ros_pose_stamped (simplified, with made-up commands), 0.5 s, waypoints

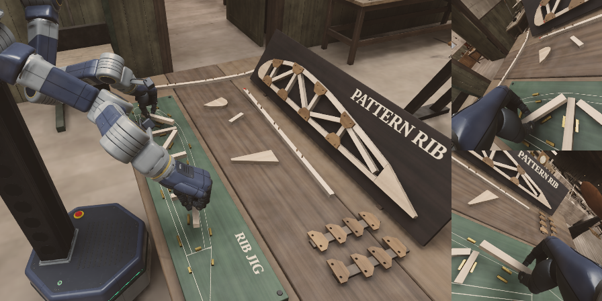R 516 -479 88, 0 0 -100, 100 -1 0, 3, tips 15 33 124, 16 57 126, 7 45 63, -10 43 56, -22 41 51. L 388 -24 57, 0 0 -100, -52 -85 0, 2, tips 15 -34 124, 16 -57 125, 6 -45 63, -10 -43 56, -22 -42 51. Base. Camera 532 -1007 659, 8 78 -62, 99 -12 -2
right_pose: {position: {x: 0.5165, y: -0.4794, z: 0.0881}, orientation: {x: -0.711, y: -0.703, z: 0.001, w: 0.001}}
right_gripper: {position: 0.0026}
right_thumb: {thumb_x: 0.0154, thumb_y: 0.0334, thumb_z: 0.1239}
right_index: {index_x: 0.0159, index_y: 0.0566, index_z: 0.1255}
right_middle: {middle_x: 0.0068, middle_y: 0.0454, middle_z: 0.0628}
right_ring: {ring_x: -0.0101, ring_y: 0.0432, ring_z: 0.0557}
right_little: {little_x: -0.0218, little_y: 0.0415, little_z: 0.0510}
left_pose: {position: {x: 0.3882, y: -0.0237, z: 0.0572}, orientation: {x: 0.963, y: -0.269, z: -0.001, w: 0.002}}
left_gripper: {position: 0.0023}
left_thumb: {thumb_x: 0.0153, thumb_y: -0.0337, thumb_z: 0.1239}
left_index: {index_x: 0.0159, index_y: -0.0570, index_z: 0.1254}
left_middle: {middle_x: 0.0064, middle_y: -0.0451, middle_z: 0.0630}
left_ring: {ring_x: -0.0101, ring_y: -0.0432, ring_z: 0.0557}
left_little: {little_x: -0.0217, little_y: -0.0419, little_z: 0.0508}
base: {forward: 0.0000, left: 0.0000, turn_left: 0.000}

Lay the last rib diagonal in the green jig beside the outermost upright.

right_pose: {position: {x: 0.5159, y: -0.4789, z: 0.0848}, orientation: {x: -0.712, y: -0.702, z: 0.001, w: 0.002}}
right_gripper: {position: 0.0000}
right_thumb: {thumb_x: 0.0178, thumb_y: 0.0505, thumb_z: 0.1188}
right_index: {index_x: 0.0195, index_y: 0.0397, index_z: 0.1187}
right_middle: {middle_x: 0.0067, middle_y: 0.0445, middle_z: 0.0634}
right_ring: {ring_x: -0.0102, ring_y: 0.0435, ring_z: 0.0554}
right_little: {little_x: -0.0213, little_y: 0.0409, little_z: 0.0518}
left_pose: {position: {x: 0.3872, y: -0.0208, z: 0.0570}, orientation: {x: 0.963, y: -0.269, z: -0.001, w: 0.002}}
left_gripper: {position: 0.0000}
left_thumb: {thumb_x: 0.0177, thumb_y: -0.0506, thumb_z: 0.1180}
left_index: {index_x: 0.0188, index_y: -0.0405, index_z: 0.1189}
left_middle: {middle_x: 0.0063, middle_y: -0.0446, middle_z: 0.0631}
left_ring: {ring_x: -0.0103, ring_y: -0.0435, ring_z: 0.0555}
left_little: {little_x: -0.0213, little_y: -0.0418, little_z: 0.0508}
base: {forward: 0.0001, left: -0.0002, turn_left: 0.000}
